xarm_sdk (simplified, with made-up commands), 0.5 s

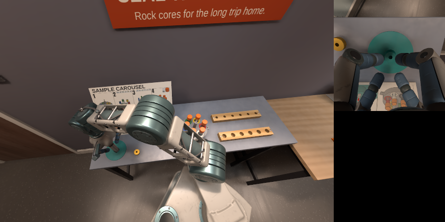R 47 562 75, 0 -1 -100, 13 99 -1, 35, tips 0 -27 158, 28 0 157, 0 27 157, -27 0 158. Base. Head 31 55. Camera 1 201 714, 49 29 -82, 51 -86 0
arm.set_servo_cartesian([46.9, 562.4, 75.3, -179.6, 0.2, 172.6])
arm.set_gripper_position(186)
arm.move_thumb(0.0, -27.1, 157.6)
arm.move_index(27.7, 0.0, 157.2)
arm.move_middle(0.0, 26.9, 157.1)
arm.move_ring(-27.3, 0.0, 157.7)
base.move(0.0, 0.0, 0.0)
head.move(30.8, 55.2)

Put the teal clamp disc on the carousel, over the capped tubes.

arm.set_servo_cartesian([45.2, 563.9, 63.4, -180.0, 0.0, 172.7])
arm.set_gripper_position(201)
arm.move_thumb(0.0, -29.1, 157.6)
arm.move_index(29.7, 0.0, 157.2)
arm.move_middle(0.0, 29.9, 157.1)
arm.move_ring(-29.3, 0.0, 157.7)
base.move(0.0, 0.1, 0.0)
